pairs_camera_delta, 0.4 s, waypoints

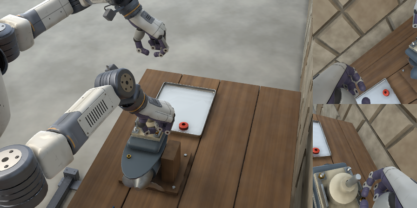R 4 77 1184, 2 78 62, 94 -23 26, 0, tips 17 36 107, 22 55 109, 7 45 63, -10 43 56, -22 42 51. L -13 -142 1346, 2 78 62, -95 -17 25, 5, tips 17 -32 106, 18 -61 108, 6 -43 75, -10 -40 66, -21 -39 60. Base. Camera 1012, -3 -78 -62

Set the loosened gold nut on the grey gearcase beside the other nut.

R: position x=-1 y=-12 z=-10 grip=+1 thumb thumb_x=+1 thumb_y=+10 thumb_z=-6 index index_x=-1 index_y=-10 index_z=-6 middle middle_x=+0 middle_y=-1 middle_z=+0 ring ring_x=+0 ring_y=-1 ring_z=+0 little little_x=+1 little_y=-1 little_z=+1 | L: position x=+0 y=+0 z=+0 grip=-1 thumb thumb_x=+0 thumb_y=+0 thumb_z=+0 index index_x=-1 index_y=+0 index_z=+0 middle middle_x=+0 middle_y=+0 middle_z=+0 ring ring_x=+0 ring_y=+0 ring_z=+0 little little_x=+0 little_y=+0 little_z=+0 | base forward=+0 left=+0 turn_left=+0.0
